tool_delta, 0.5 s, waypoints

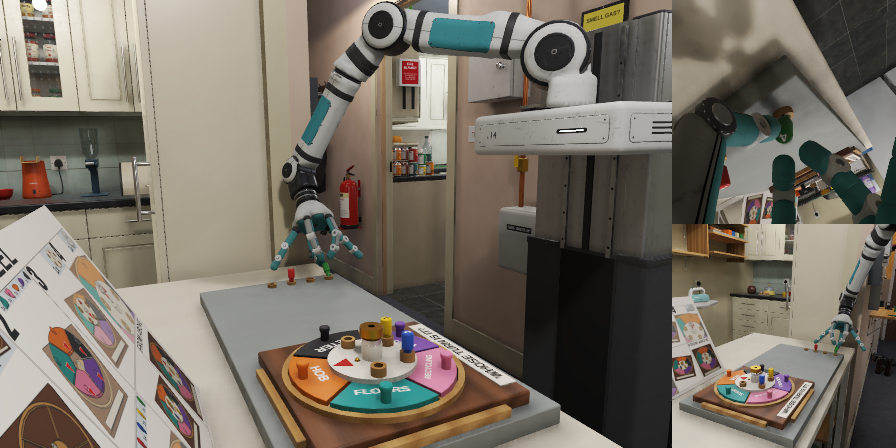R -36 253 1046, 25 78 -58, 31 -63 -71, 22, tips 0 -18 143, 112 -36 130, 12 16 144, -11 15 144, -110 -36 132. Base. Camera 319, 0 16 99, 100 3 0

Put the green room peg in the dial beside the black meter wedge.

R500501517500500500509t500495503i501500499m502503503r498503502l498499498 B500500500
